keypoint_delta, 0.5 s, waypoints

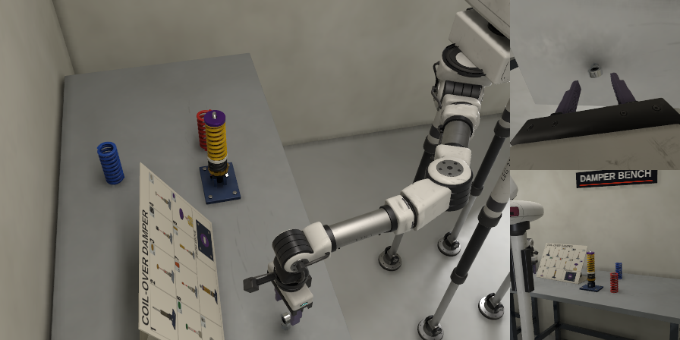R 70 1067 576, 0 100 0, -46 -1 89, 56. Base. Camera 1937, 0 73 68, 100 0 0

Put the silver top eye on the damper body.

R501540502497500502501501494
